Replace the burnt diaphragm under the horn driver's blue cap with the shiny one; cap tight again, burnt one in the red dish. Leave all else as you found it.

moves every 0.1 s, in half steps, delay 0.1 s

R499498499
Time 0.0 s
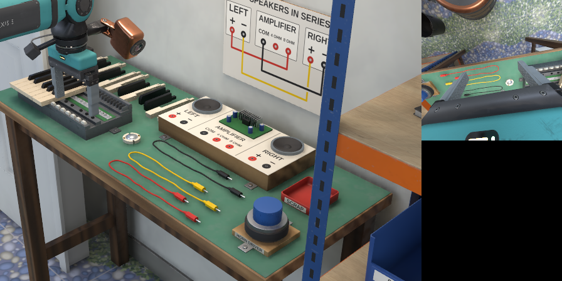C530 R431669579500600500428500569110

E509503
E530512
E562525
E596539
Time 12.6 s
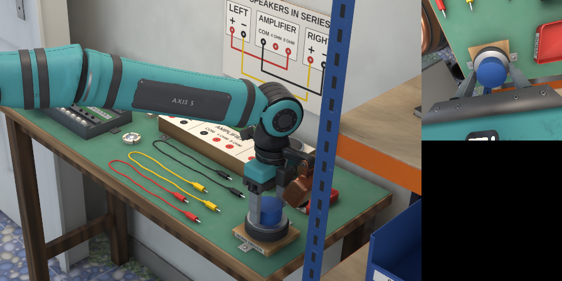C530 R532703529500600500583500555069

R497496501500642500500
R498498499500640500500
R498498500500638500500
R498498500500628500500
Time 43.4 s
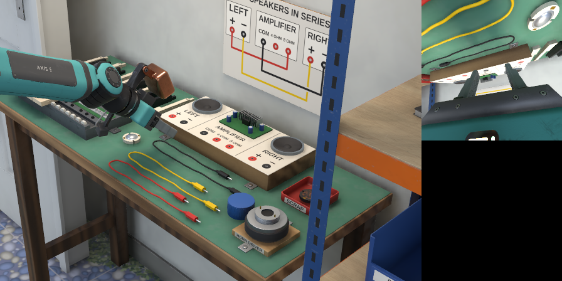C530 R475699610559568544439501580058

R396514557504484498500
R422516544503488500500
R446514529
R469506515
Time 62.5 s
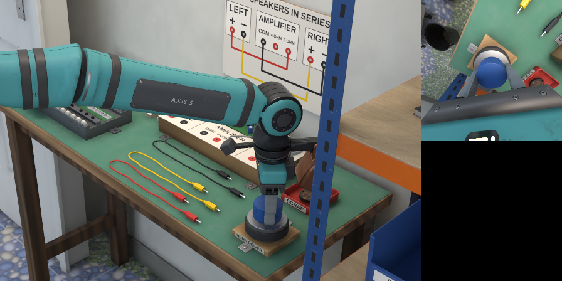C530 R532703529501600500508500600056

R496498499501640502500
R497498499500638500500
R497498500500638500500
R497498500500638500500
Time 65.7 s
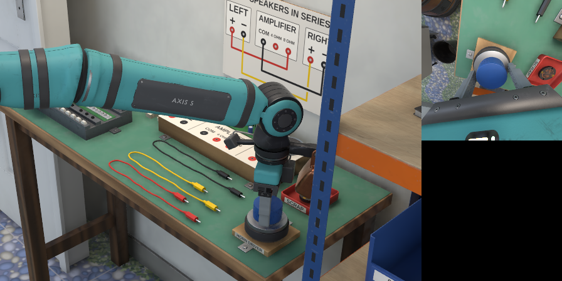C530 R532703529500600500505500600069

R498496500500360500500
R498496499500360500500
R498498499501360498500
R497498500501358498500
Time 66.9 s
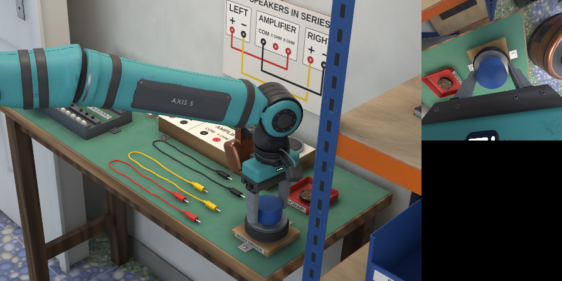C530 R532703529500600500428500431069

R497496499500384500500
R497498499500410500500
R498498500500438500460
R498498500500466500460
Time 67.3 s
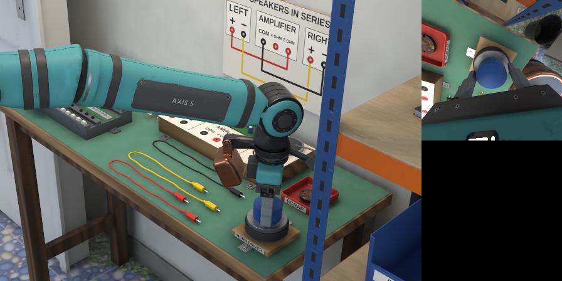C530 R532703529500600500494500400069

R498496500500484500460
R498496500500494500490
R498496500500500500490
R498496500500500500490
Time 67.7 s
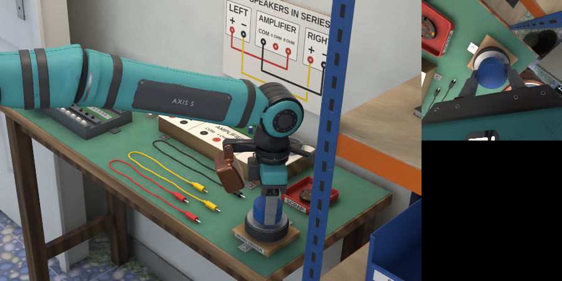C530 R532703529499600500505500400057

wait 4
R498496500500524500500
R498496500500550500500
R498496500500586500500
R498496500500612500500
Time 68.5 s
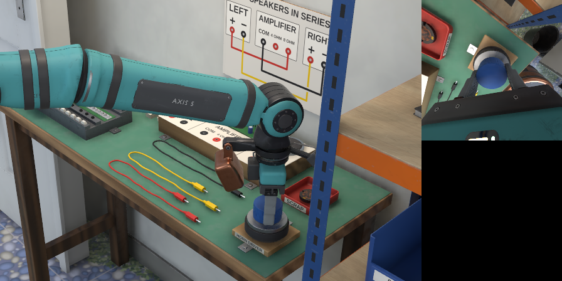C530 R532703529500600500488500401057

R498496500500630500500
R497496499500636500500
R497496499500638500500
R497496500500640500500
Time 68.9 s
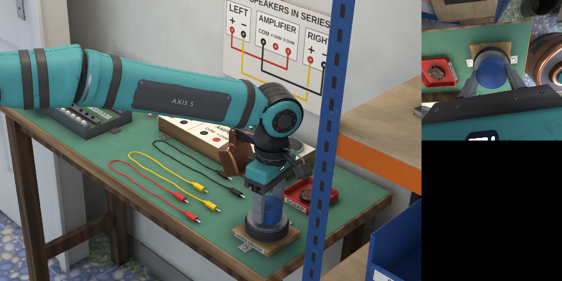C530 R532703529500600501424500435057

R497496501500640500500
R498496499500640500500
R498496500500638500500
R498496500500638500500
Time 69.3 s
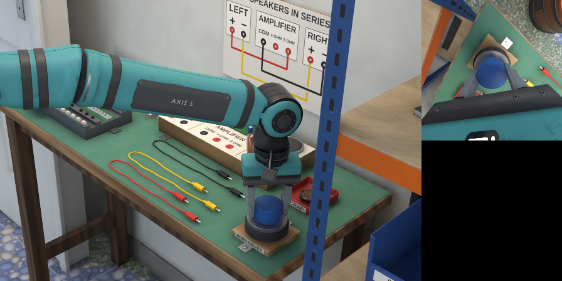C530 R532703529500600500400500502057

R498496500500638500500
R497496499500640500500
R497496500500640500500
R497496500500640500500
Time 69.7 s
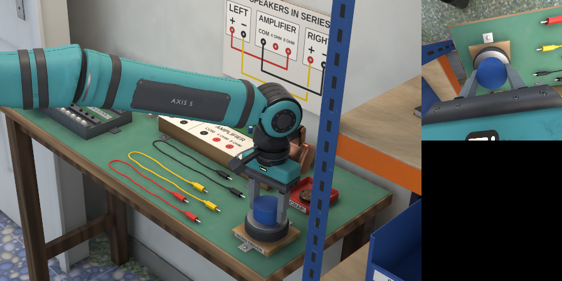C530 R532703529501600500441500581057

R497496501500640500500
R498496499500638500500
R498496500500638500500
R498496500500638500500
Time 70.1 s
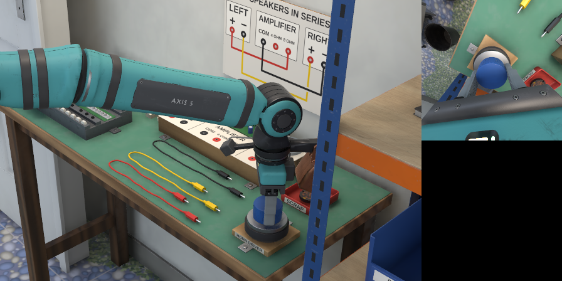C530 R532703529500600500509500600057

R498496501500640500500
R497496499500640500500
R497496500500640500500
R497496500500640500500
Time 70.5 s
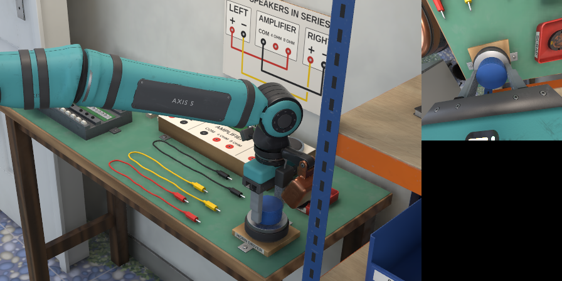C530 R532704529500600499579500562057

R497496501500638500500
R498496500500638500500
R498496500500638500500
R498496500500636500500
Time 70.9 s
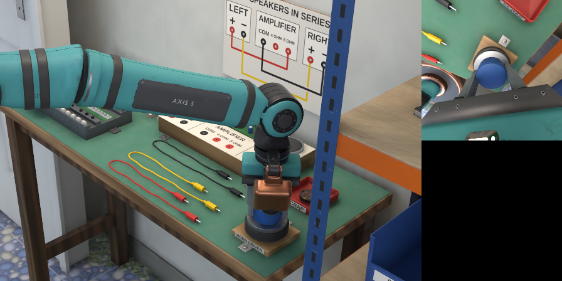C530 R532704529500600500599500485057

R497496499500620500500
R497496499500596500500
R497496500500560500500
hold
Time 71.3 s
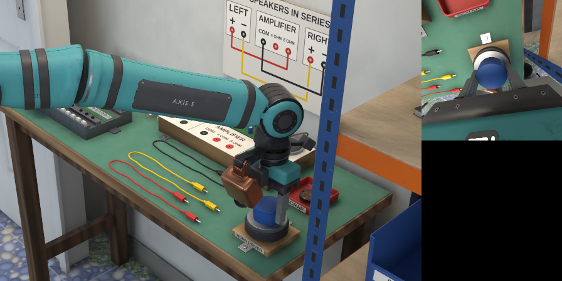C530 R532704529499600500560500420057

hold
hold
hold
R497496501500494500512
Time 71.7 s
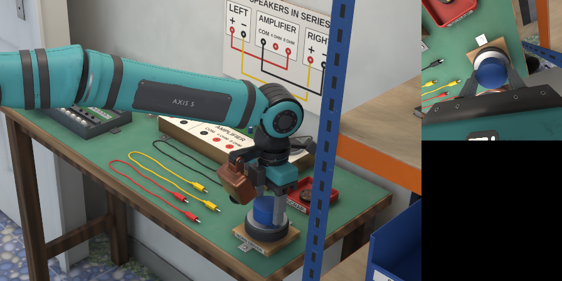C530 R532704529499600500554500416057

R497496501500482500500
R497496501500456500500
R498498499500426500500
R498498499500396500500
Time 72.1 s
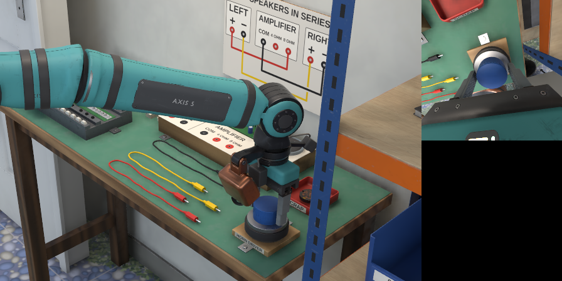C530 R532704529499600500571501429069

R499498499501376499500
R497496500502366499500
R496496500499362498500
R496496501500360498500
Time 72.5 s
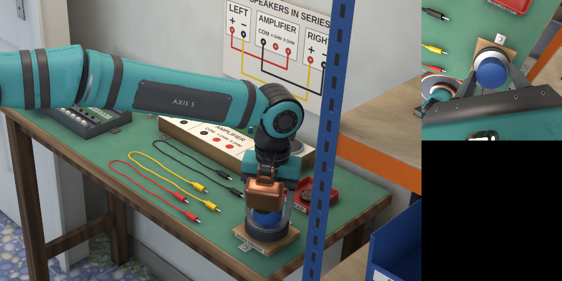C530 R532704529499600500599501486069

R498498500500360498500
R498498500500360500500
R498498499500360500500
R497496501500360500500
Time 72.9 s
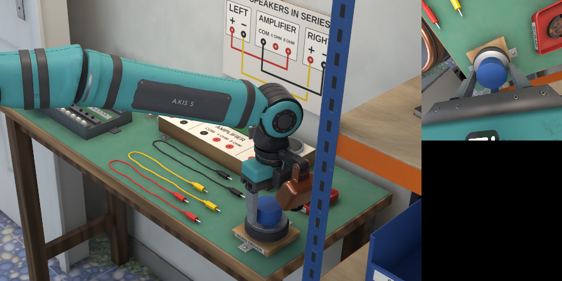C530 R532704529500600500577500564069

R497496500500358500500
R497496499502358499500
R497496499502360499500
R498498500502360500500
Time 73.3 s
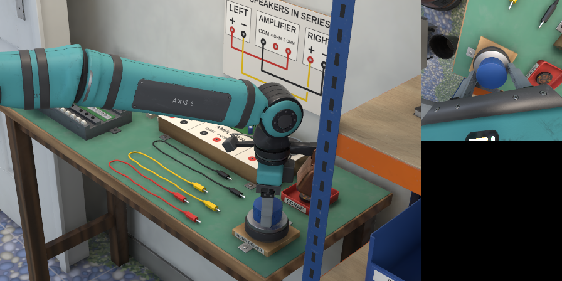C530 R532704529500600500505500600069

R498498500500360500500
R498498501500360500500
R497496501500360500500
R497496500501360498500
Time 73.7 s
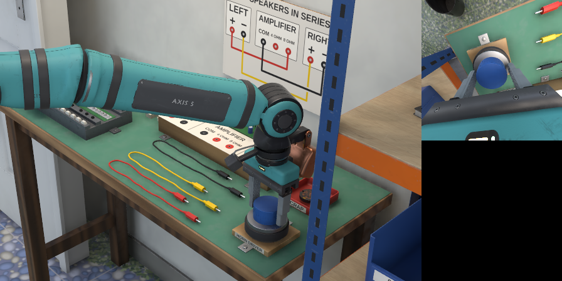C530 R532704529500600500430500571069

R497496500502360499500
R497498499500360500500
R498498499500360500500
R498498500500358500500
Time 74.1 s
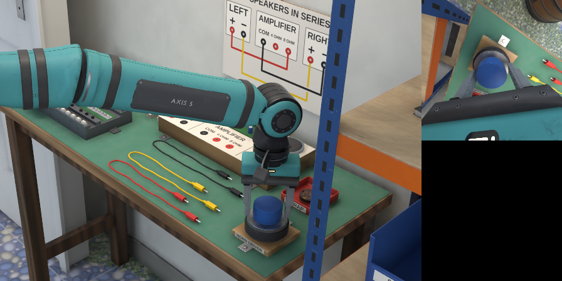C530 R532704529500600500400500497069

R498496500500358500500
R498496499500360500500
R498496499500362500500
R497498500500372500500
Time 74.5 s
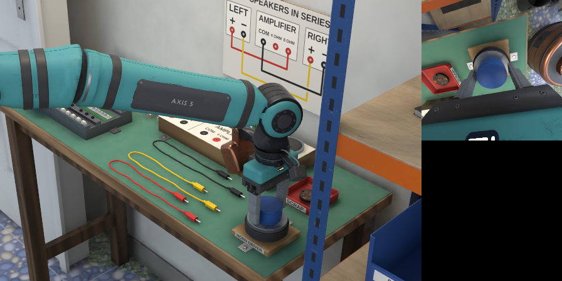C530 R532704529500600500435500424069

R497498499500386500500
R498498501500410500500
R498496500500436500460
R498496500500464500460
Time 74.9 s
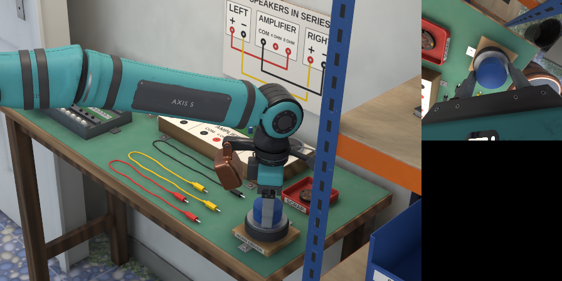C530 R532704529500600501494501400066

R496496500498484500460
R496496500500496500490
R498496500500500500490
R498496500500500500490
hold
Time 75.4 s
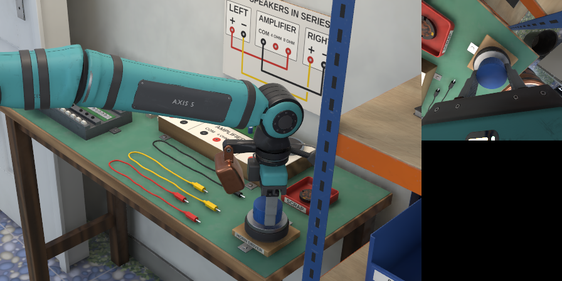C530 R532704529499600500505500400056

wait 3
R496496500500524500500
R496496500500550500500
R498496500500586500500
R498496500500612500500
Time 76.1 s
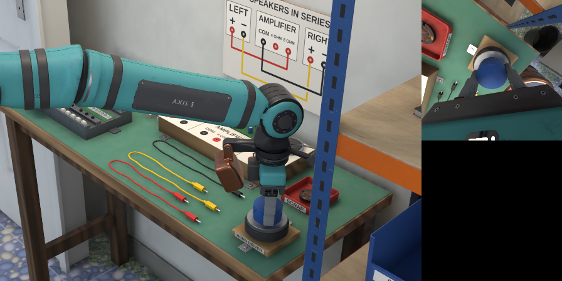C530 R532704529500600501493500400056

R498496500500630500500
R497496499500636500500
R497496499500638500500
R497496500500640500500
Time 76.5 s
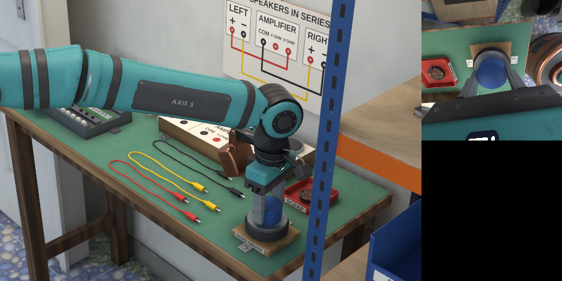C530 R532704529500600501431500428056

R497496501500640500500
R497496501500640500500
R498496500500638500500
R498496500500638500500
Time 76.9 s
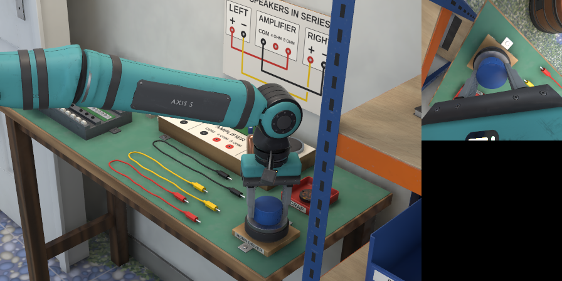C530 R532704529501600500401500512056

R498496500500640500500
R497496499500640500500
R497496500500640500500
R497496500500638500500
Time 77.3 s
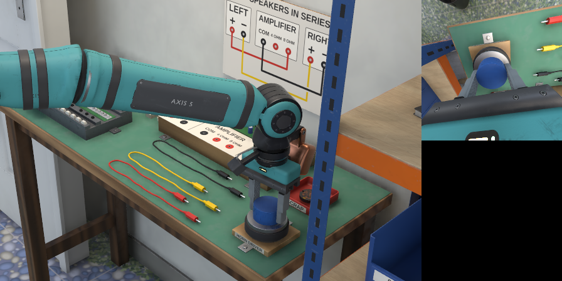C530 R532704529501600500433501574056

R497496501502638501500
R498496499502640501500
R498496500500640500500
R498496500500640500500
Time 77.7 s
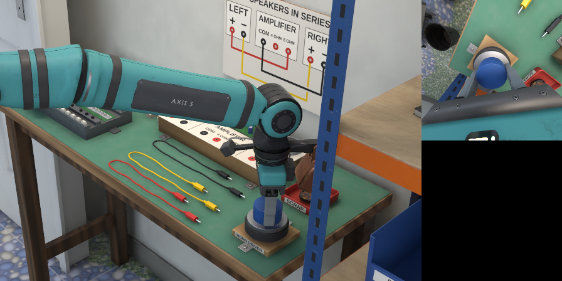C530 R532704529500600499519501598056

R498496501500638500500
R497496499502638499500
R497496500502638499500
R497496500500640500500
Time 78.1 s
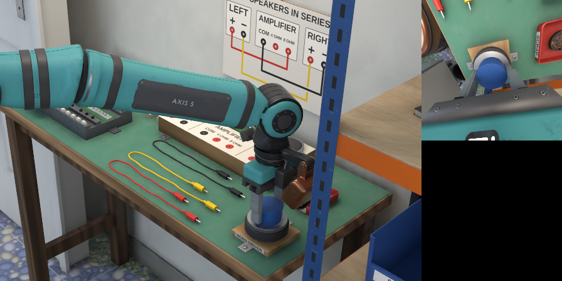C530 R532704529500600499579500562056

R498496499500640500500
R498496499500640500500
R498496500500640500500
R498496500500636498500
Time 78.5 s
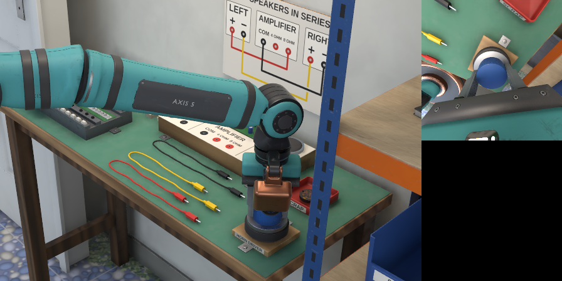C530 R532704529499600500599501484056

R497496499499618498500
R497496499500594500500
R497496500500558500500
hold
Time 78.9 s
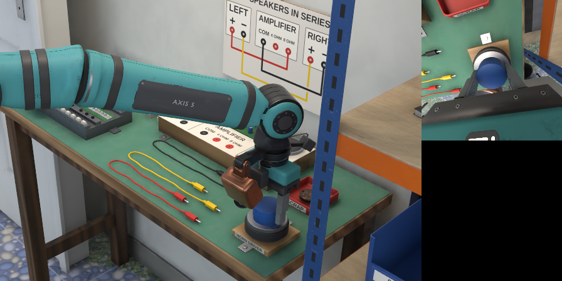C530 R532704529499600500564501423056

R497496500500510500500
hold
hold
hold
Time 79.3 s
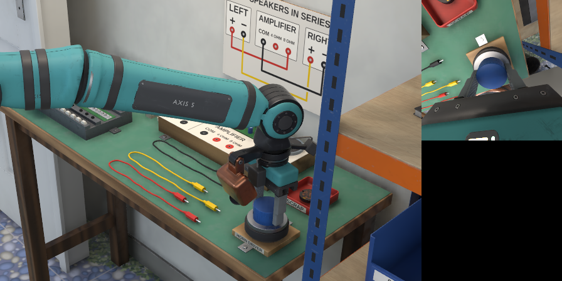C530 R532704529499600500554501416056

R498496499500492500512
R498496499500482500500
R498496499500456500500
R497496501498428499500
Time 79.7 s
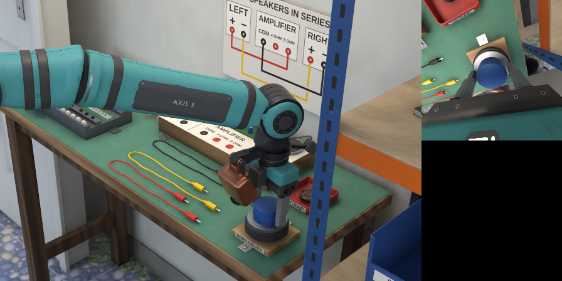C530 R532704529499600500562501421068

R497498500498398499500
R497498500500378500500
R497498500500368500500
R497496499502364499500
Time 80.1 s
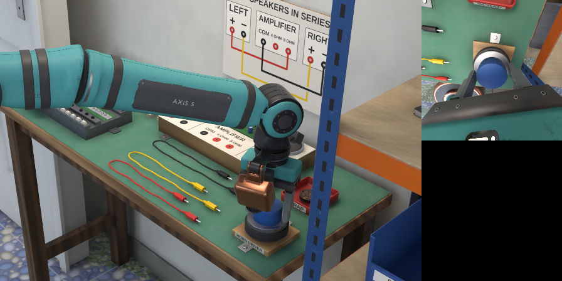C530 R532704529499600500597501475068

R496496501502362500500
R496496500500362500500
R498498500500362500500
R498498499501362498500
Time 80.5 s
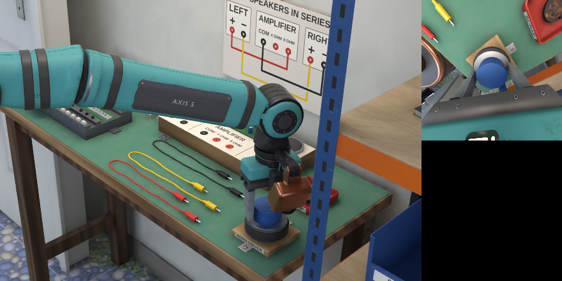C530 R532704529499600500589501545068

R498496499501362498500
R497496500501362499500
R497496499500362500500
R498498501500364500500
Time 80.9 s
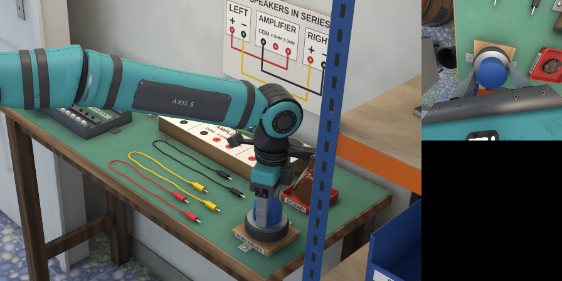C530 R532704529500600500519500598068

R498498500500372500500
R498498500500386498500
R498496500500412498500
R496496499500438500460
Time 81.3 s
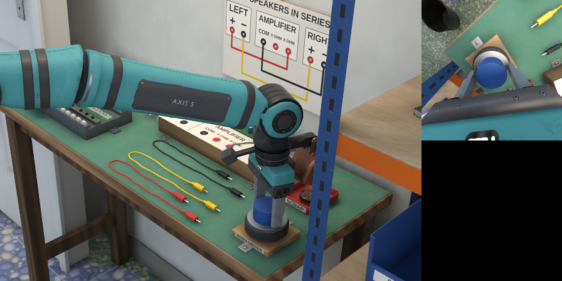C530 R532704529500600500452501588068

R496496500500466500460
R497498501500484500460
R497498500500496500490
R497498500500500500490
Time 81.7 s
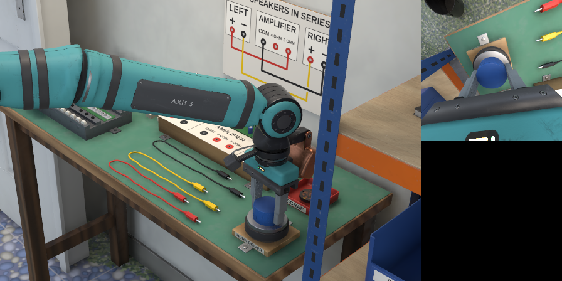C530 R532704529500600500439500579056

R497498500500500500490
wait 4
R497498500500520500500
R497498500500542500500
R497498500500574500500
R497498501500598500500
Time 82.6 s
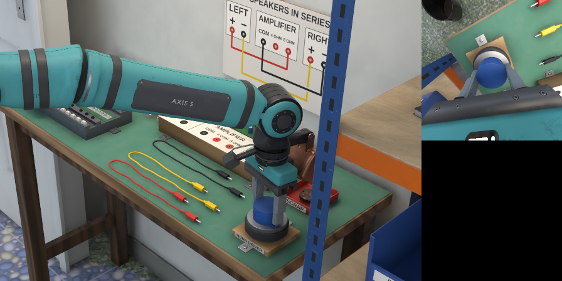C530 R532704529500600500457500590056

R498498499500612500500
R498498499500618500500
R498498500500620500500
R498498500500620500500
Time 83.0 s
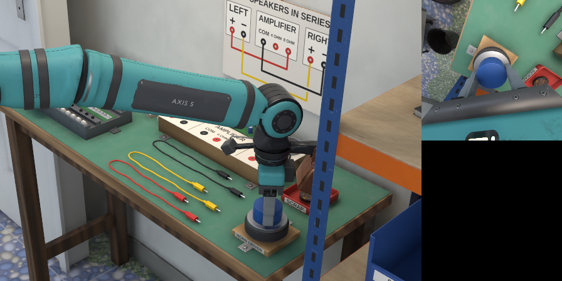C530 R532704529500600500514500599056

R498498500500620500500
R498498501500618500500
R497498499500612500500
R497498500500604500500
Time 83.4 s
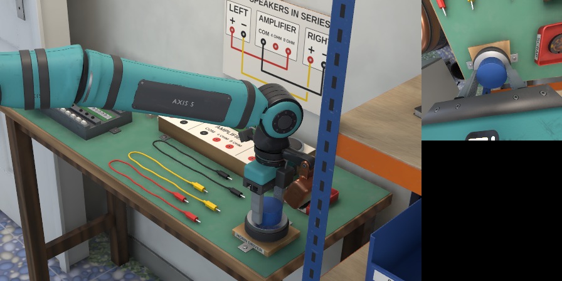C530 R532704529500600500575500567056

R497498500500590500500
R497498501500578500500
R498498499500562500500
R499498498500552500500
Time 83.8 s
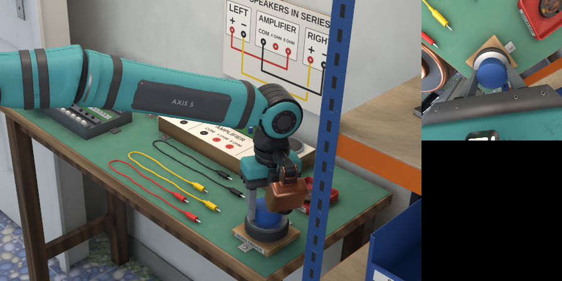C530 R532704529500600500597500523058

R498498500500532500500
hold
hold
hold
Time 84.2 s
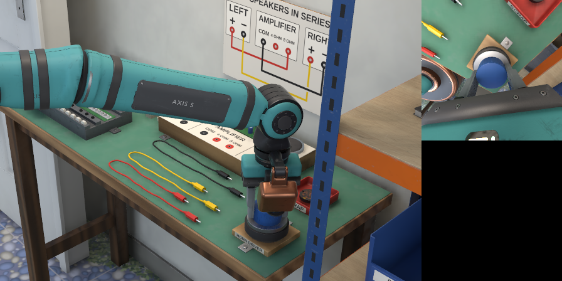C530 R532704529500600500600500507056

R498496500500504500523
hold
hold
hold
R496494500
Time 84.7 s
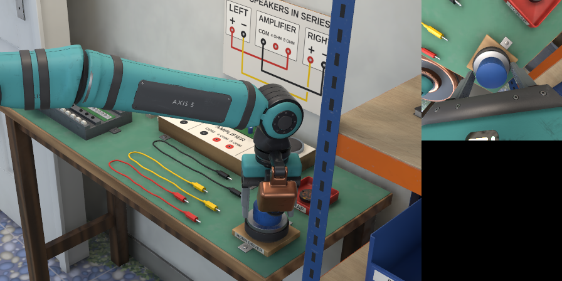C530 R532704529500600500600500505079

R496478500
R496456500
R492430498500490494500
R484418495503474488500
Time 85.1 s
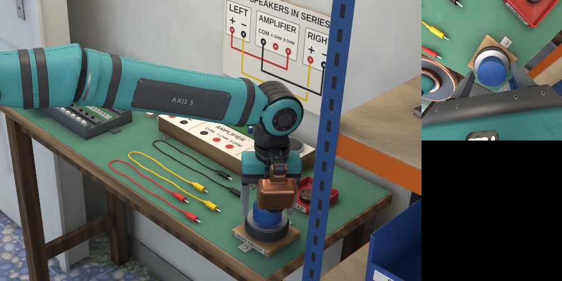C530 R532701529500600500600500505079

R468428492503444474500
R455446487502418462500
R446462484497402453500
R442468483492396447500
